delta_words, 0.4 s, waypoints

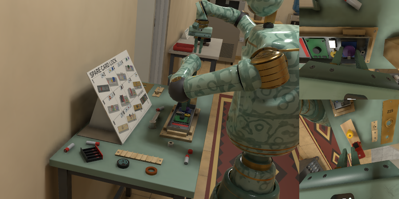R 271 343 1556, 0 100 0, -97 0 26, 13. L 215 569 1352, 1 100 0, 45 0 89, 36. Base. Camera 613, 3 37 93, 100 -8 0

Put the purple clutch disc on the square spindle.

R right 0 tipaway 0 L down 5 cw 1 close 6 B500500500
